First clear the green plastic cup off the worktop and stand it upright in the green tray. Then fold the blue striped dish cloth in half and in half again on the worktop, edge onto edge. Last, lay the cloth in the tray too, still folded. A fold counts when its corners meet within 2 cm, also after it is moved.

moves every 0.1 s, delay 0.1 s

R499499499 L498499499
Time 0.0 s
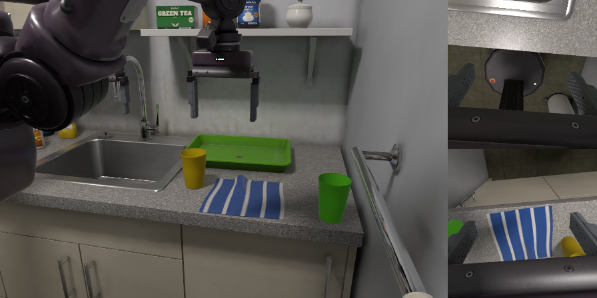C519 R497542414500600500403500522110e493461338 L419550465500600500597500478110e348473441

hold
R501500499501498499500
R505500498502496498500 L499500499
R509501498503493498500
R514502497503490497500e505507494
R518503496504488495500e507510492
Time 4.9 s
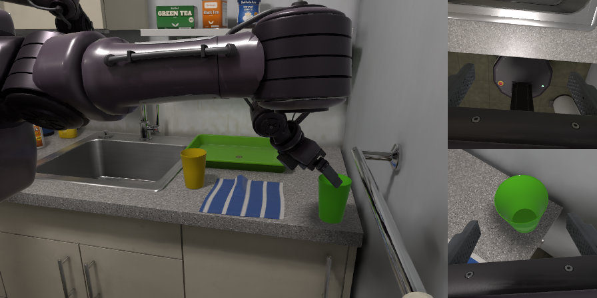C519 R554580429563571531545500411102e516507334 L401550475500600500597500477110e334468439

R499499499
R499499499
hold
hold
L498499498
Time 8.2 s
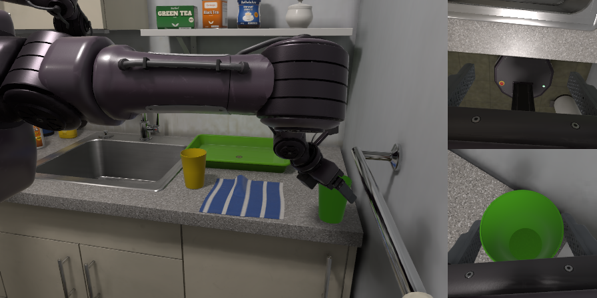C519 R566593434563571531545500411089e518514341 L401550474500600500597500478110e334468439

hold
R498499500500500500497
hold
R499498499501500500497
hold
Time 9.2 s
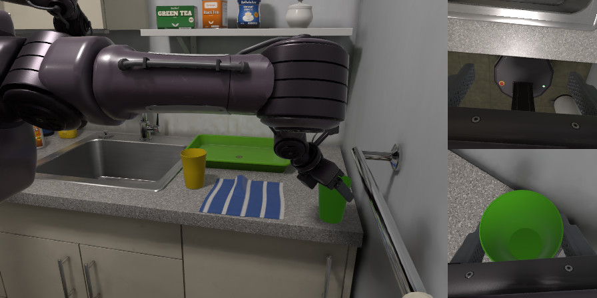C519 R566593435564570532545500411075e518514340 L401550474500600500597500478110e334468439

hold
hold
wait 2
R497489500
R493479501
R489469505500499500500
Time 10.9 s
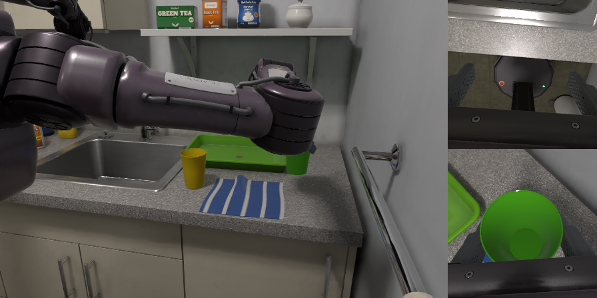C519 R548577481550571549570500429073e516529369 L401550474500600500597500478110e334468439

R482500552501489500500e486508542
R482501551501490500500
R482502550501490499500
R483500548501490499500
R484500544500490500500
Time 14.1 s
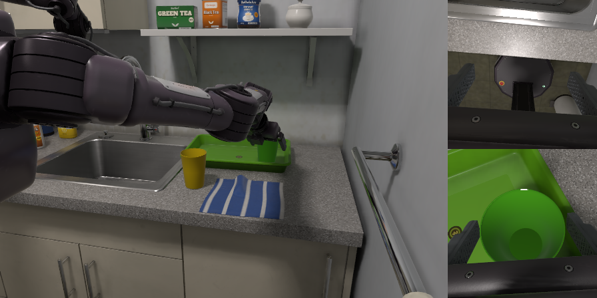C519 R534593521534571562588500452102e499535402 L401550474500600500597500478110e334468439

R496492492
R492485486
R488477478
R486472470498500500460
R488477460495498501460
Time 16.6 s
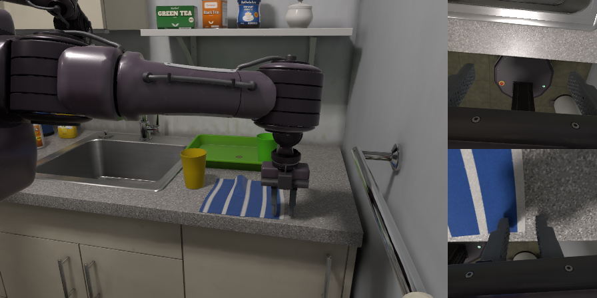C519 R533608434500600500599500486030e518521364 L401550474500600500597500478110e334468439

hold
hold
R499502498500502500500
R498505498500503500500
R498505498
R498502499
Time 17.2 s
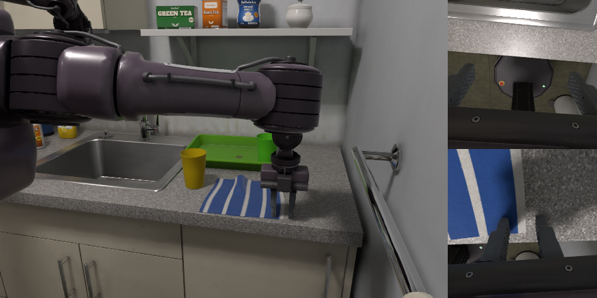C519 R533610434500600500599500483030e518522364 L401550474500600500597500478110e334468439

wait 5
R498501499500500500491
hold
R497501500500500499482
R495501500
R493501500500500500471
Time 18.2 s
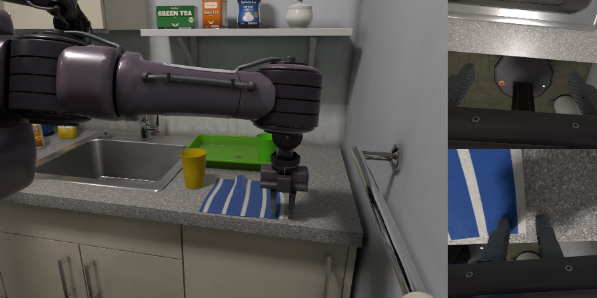C519 R532610434500600500599500483022e518522364 L401550474500600500597500478110e334468439

R494501500
R494502500
R494502499
hold
R497502499
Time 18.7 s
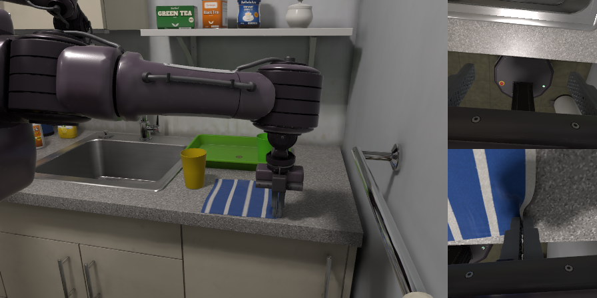C519 R530610434500600500599500483002e518522364 L401550474500600500597500478110e334468439

hold
hold
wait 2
R495494500500501500500
R492485502500504500500
R489477506500507499500
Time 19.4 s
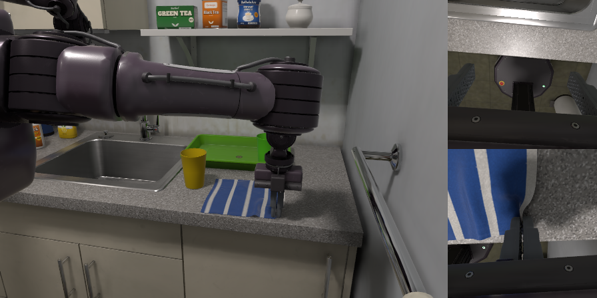C519 R529608435500600500598500481002e518521364 L401550475500600500597500478110e334468439

R484473509500509499500e500489511
R480475511500512499500e499481515 Le504503501
R480477513500515498500e497480518 Le504502502
R479483513499517498500e495482520
R478488513498517499500e495486522
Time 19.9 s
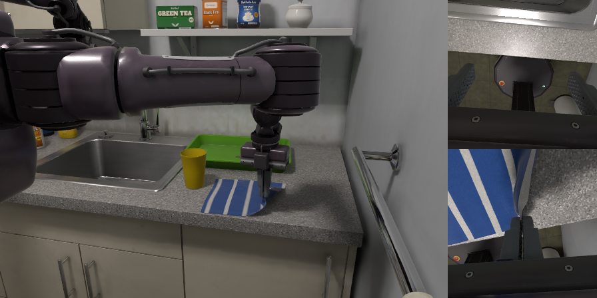C519 R520596441502600500592498460002e518513370 L400550474500600500597500478110e334469439

R478492513498517498500e492486526
R478496512497517496500e490486529
R479500512496516494500e486487535
R479503512494515493500e481489542
R478506512494514493500e478491542
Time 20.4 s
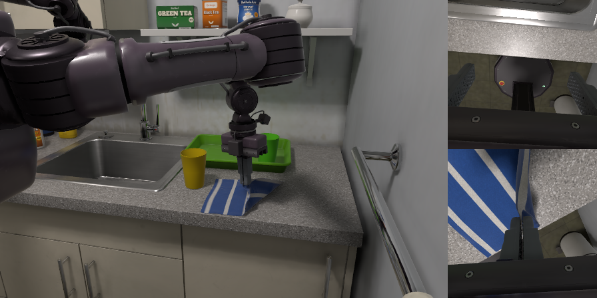C519 R509594449508599492574488434002e512505387 L401550474500600500597500478110e334469439

R475508511494512493500e475493541
R474510507495505495500e476493534
R475511503497496497500e479491526
R480507498498489498500e486491515
R486504494499485498500e492494508
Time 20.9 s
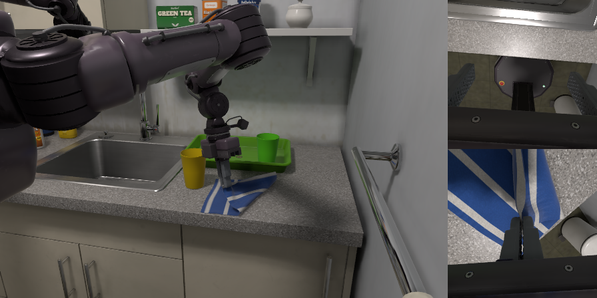C519 R495599453518597482569474432002e501500401 L400550475500600500597500478110e334468439

R489504492499483498500e496498504
R490503493499482498500e497498503
R490503492498482497500e496497504
R489502491498483496500
R490502489498483495500
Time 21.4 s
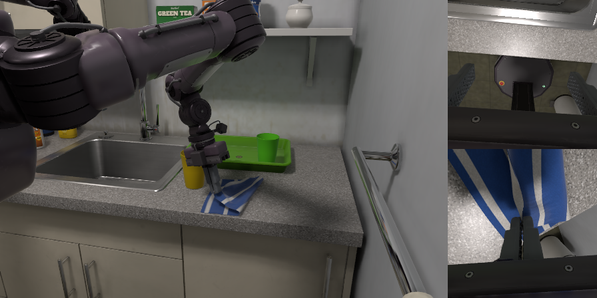C519 R491602450527595486585470456002e500498402 L401550474500600500597500478110e334468439

R491503488498483494500
R491503486498484495500
R492502485498485496500
R494501486499487496500
R495501488500490497500
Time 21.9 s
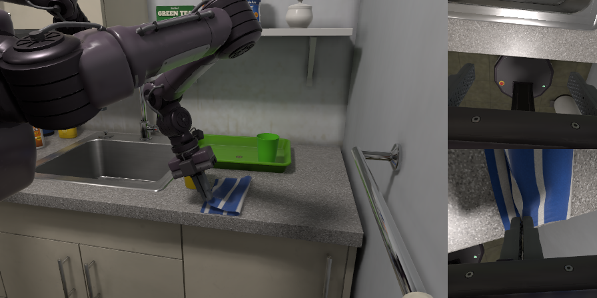C519 R486603443539592493591461484002e499497403 L401550474500600500597500478110e334468439

R497500492500494499500
hold
hold
hold
hold
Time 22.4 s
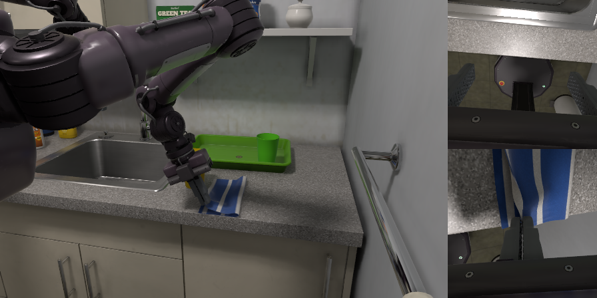C519 R486604440540591496591459491002e500497402 L401550475500600500597500478110e334468439

hold
R496502499500500498500
R494505499500500496500
R493506500499500495500
R494505500499500495516
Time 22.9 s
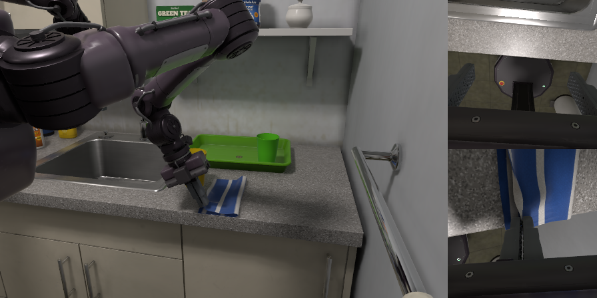C519 R484606440545589495589455491002e496498407 L401550474500600500597500478110e334468439

R496503499
hold
hold
hold
hold
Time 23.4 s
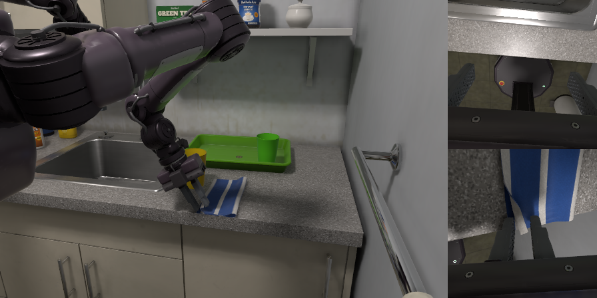C519 R483607440547588495588453491018e495499409 L401550474500600500597500478110e334468439

R498498500
R496491500e495493502
R494483501501501500514e492486502
R495478502502506501500e496484498
R498476504503511502500e497483496
R502479506504514503500e498484495
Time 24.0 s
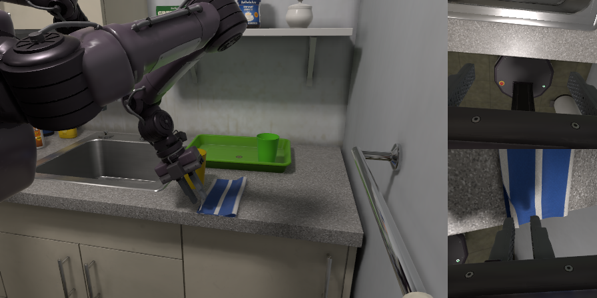C519 R481599442545589494588454485025e493492407 L400550474500600500597500478110e334469439

R506484507504516503500e501490494
R507486508504517503500e505495493
R507486507504517504500e503492493
R506485507505516504500e500489494
R506486507505516503500e501493495
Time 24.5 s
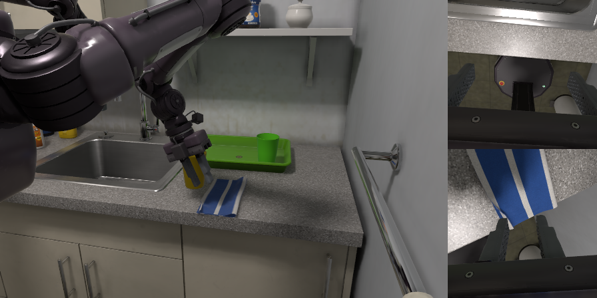C519 R485591446536592489581463455032e495486403 L401550475500600500597500478110e334469439

R507486508504516503500
R507487509504516503500
R508488510505517503500
R509489511505517503500
R509491512504516504500
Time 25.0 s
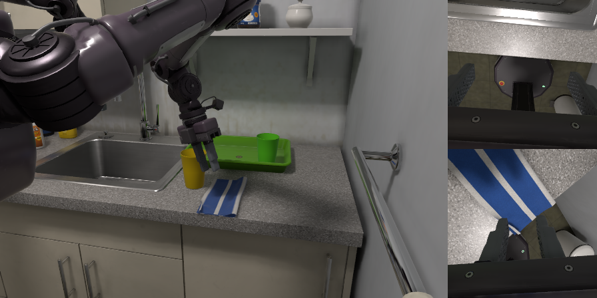C519 R490584452527595487564472429032e497485399 L401550475500600500597500478110e334469439

R508492513504516504500
R509493515505517503500
R511494517505517503500
R512495518504516503500
R512496520504516503500
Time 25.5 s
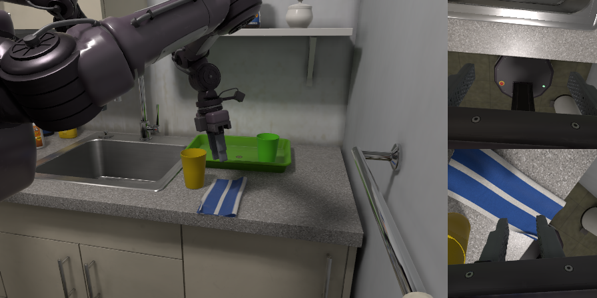C519 R496581460516598488540483410032e498488400 L401550474500600500597500478110e334469439

R512497520505516503500
R512497520505517503500
R512497520505517503500
R512496521505516503500
R513496521505516503500
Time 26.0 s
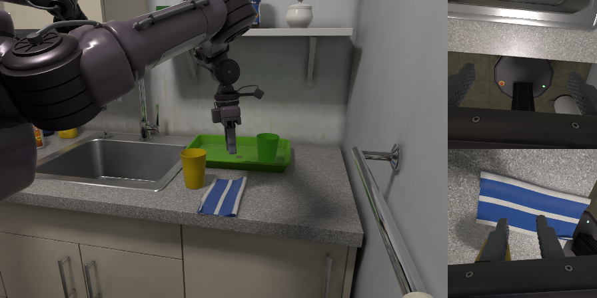C519 R503579472506600493510493401032e496492405 L401550474500600500597500478110e334468439

R512497520505516503500
R510498517504514503500
R507498512503510502500
R503498505502505501500
hold
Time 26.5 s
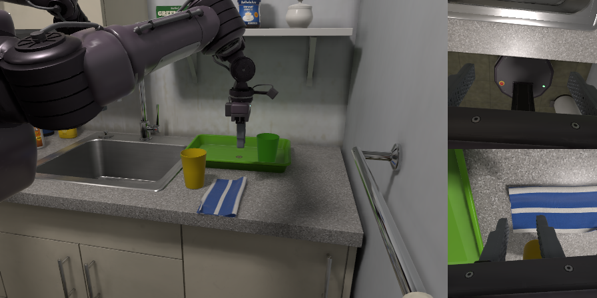C519 R510579482500600499486499401032e492496410 L401550475500600500597500478110e334468439

hold
hold
R496502494500495500468
R493505489500490500500
R491507484501486500500e512495487
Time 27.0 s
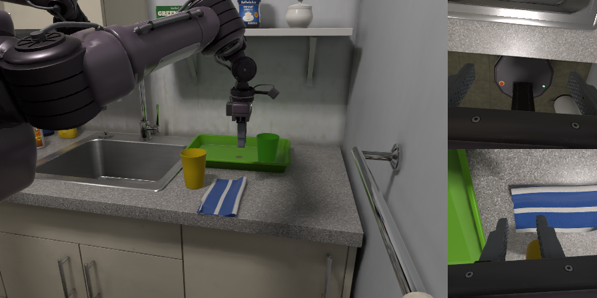C519 R509579481500600500490500400032e494496408 L401550475500600500597500478110e334468439

R490508481501483500500
R489508480501482501500
R488508482501482501500
R488508482501482501500
R489509482501482501500
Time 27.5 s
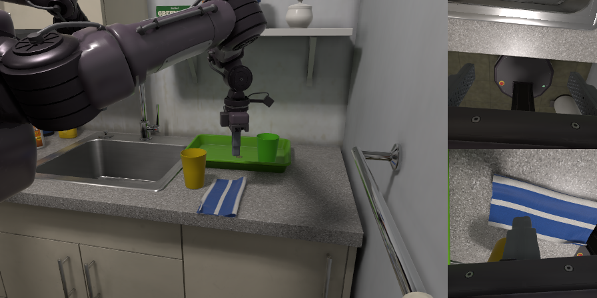C519 R504584472499600501523502403000e503494397 L401550474500600500597500478110e334469439

R489509482501482501500
R489509482501482501500
R489509481501482500500e509507489
R489508481501482500500
R490509481501482501500
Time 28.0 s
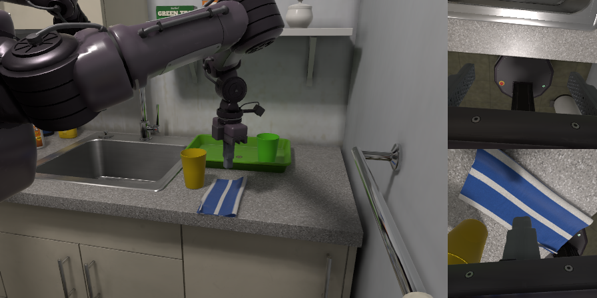C519 R498590462497600503555504417000e509496389 L401550474500600500597500478110e334469439

R489509482501482501500e507507490
R489509482501482501500e507511491
R489508482500482501500e506509492
R489508482501482500500
R489509482501482500500
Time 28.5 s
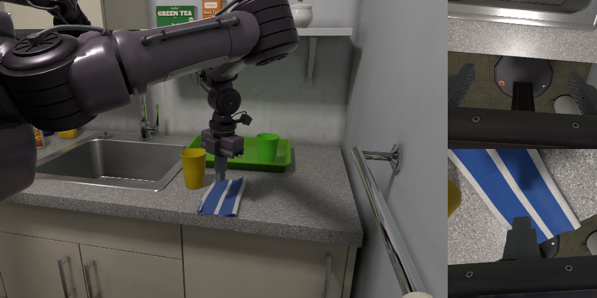C519 R493595453494600502580506441000e513500382 L401550474500600500597500478110e334469439

R489509481501483501500e505509491
R490509481501483501500e505511491
R490510481501482501500
R490512483501483501500
R491515486500487500500
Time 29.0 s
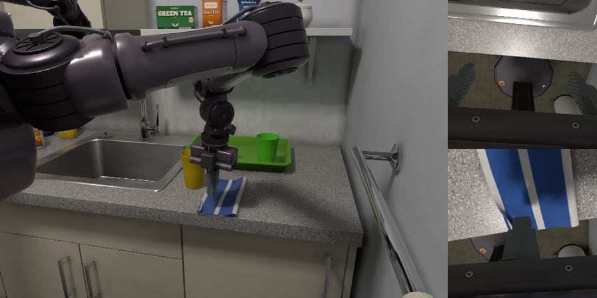C519 R487601443492600502595508471000e516504376 L401550474500600500597500478110e334469439

R494516491500491500500e501511502
R496516495500495500500e500512504
R499515497
R499508499
hold
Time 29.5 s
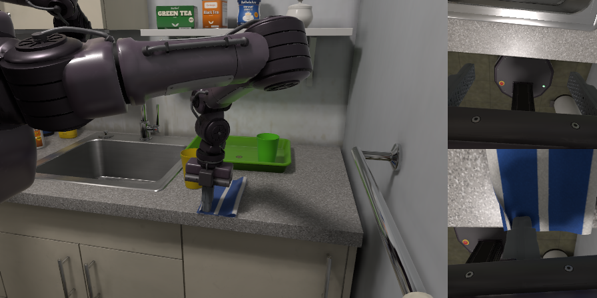C519 R486609440492600501598508483000e516508376 L401550475500600500597500478110e334469439

hold
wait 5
R499501499500500500512
R497500499
R496500499500500500520
R494500500
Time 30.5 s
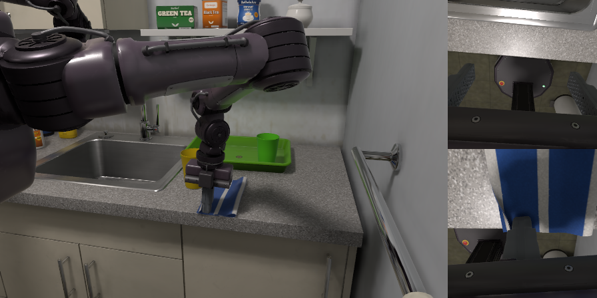C519 R485609439492600501598508483000e516508376 L401550474500600500597500478110e334469439

R493500500500500500528
R494500500
R495501499
R496501499
R496501499
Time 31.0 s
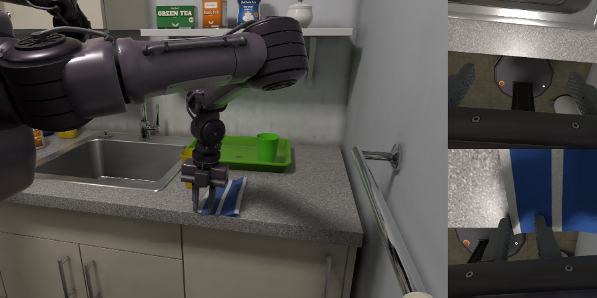C519 R483609440492600501598508483028e515508378 L401550474500600500597500478110e334469439

hold
hold
hold
R498492499
R499482499500501501504
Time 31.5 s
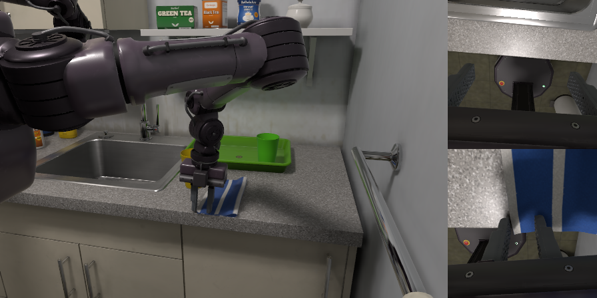C519 R482608440492600501598508483028e515508378 L401550474500600500597500478110e334469439

R501474502501505501500
R502472505500509501500
R504475508499513500500
R506480511499516499500
R506484512499518499500
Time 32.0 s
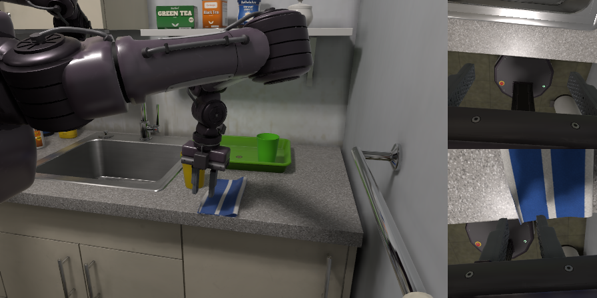C519 R484596443492600502594509468032e516505376 L401550474500600500597500478110e334469439

R506485512499518499500e496491509
R507485511499518499500
R507485511499518499500
R507486511499518499500
R508487512499518499500
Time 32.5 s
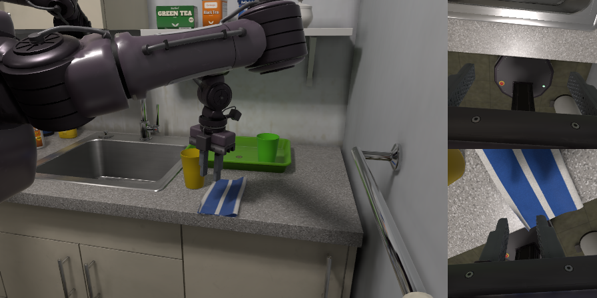C519 R488588450494600503577507437032e514501380 L401550474500600500597500478110e334469439

R508488514499518499500e493492514
R508489515499518499500e492489514
R509490516500517499500e491491515
R510492516499517499500e491495516
R511492518499518499500e490497518
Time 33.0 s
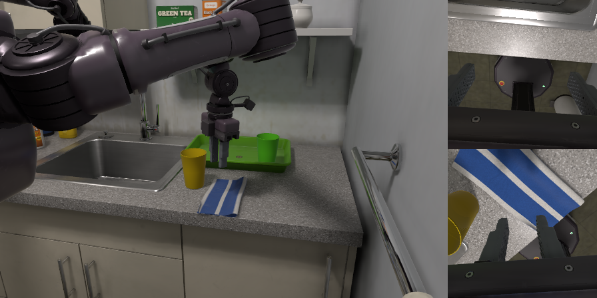C519 R494583459496600503552504415032e510497386 L401550475500600500597500478110e334469439

R512493519499518499500e489498520
R512495520499518499500e487496520
R512496520500518499500e484494523
R513495521500518499500e483497524
R513495521499518499500e481501526
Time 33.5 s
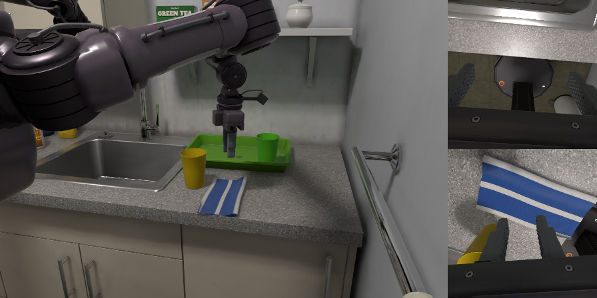C519 R502580470498600502519502402032e503495397 L401550475500600500597500478110e334469439

R513496520499517499500
R513496520499517499500
R510496517500515499500
R507497512500511499500
R503498505500506499500
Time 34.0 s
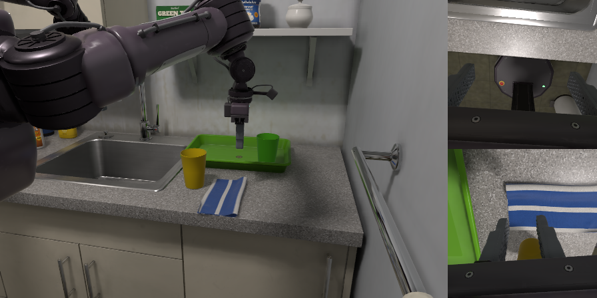C519 R509578481500600501488501401032e494497409 L401550475500600500597500478110e334468439

R500499500
hold
hold
R496506499
R492514501
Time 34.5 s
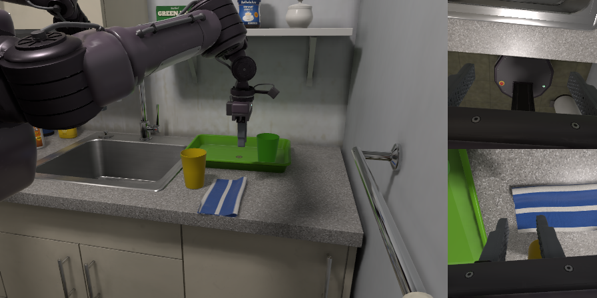C519 R510578482500600501485501401032e493498410 L401550474500600500597500478110e334468439

R488523504500501500500
R486530505
R485534505500501500500
R485534505
R487531504501501500500
